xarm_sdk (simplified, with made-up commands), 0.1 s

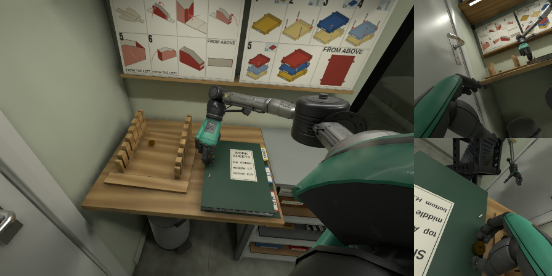R 461 -375 866, 1 1 -100, -55 84 1, 31, tips 15 23 125, 24 70 125, 6 69 125, -10 40 62, -22 39 57. L 218 199 780, 44 -68 -59, -62 25 -75, 96, tips 15 12 123, 21 -106 124, 4 -106 125, -13 -107 122, -28 -104 102. Base. Head -38 36. Camera 104 -54 1355, 59 -49 -64, -61 -79 5
right.set_servo_cartesian([460.9, -375.1, 865.8, 179.7, 1.0, -146.7])
right.set_gripper_position(279)
right.move_thumb(14.9, 22.9, 124.6)
right.move_index(24.0, 69.5, 125.5)
right.move_middle(6.4, 69.2, 125.2)
right.move_ring(-9.7, 40.3, 62.2)
right.move_little(-22.0, 39.4, 57.3)
left.set_servo_cartesian([218.2, 199.3, 780.1, -128.3, -17.9, -133.3])
left.set_gripper_position(850)
left.move_thumb(15.0, 12.0, 123.1)
left.move_index(21.1, -105.7, 124.2)
left.move_middle(4.0, -106.2, 125.3)
left.move_ring(-12.5, -106.9, 121.5)
left.move_little(-28.1, -104.4, 102.2)
base.move(0.0, 0.0, 0.0)
head.move(-37.8, 36.5)

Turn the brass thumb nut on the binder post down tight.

right.set_servo_cartesian([460.2, -376.0, 865.5, 179.7, 0.5, -117.2])
right.set_gripper_position(273)
right.move_thumb(14.8, 23.8, 124.6)
right.move_index(24.0, 69.6, 125.5)
right.move_middle(6.4, 69.0, 125.0)
right.move_ring(-9.7, 40.3, 63.7)
right.move_little(-20.9, 39.3, 58.7)
left.set_servo_cartesian([218.0, 199.4, 779.8, -128.3, -17.9, -133.4])
head.move(-37.7, 36.5)
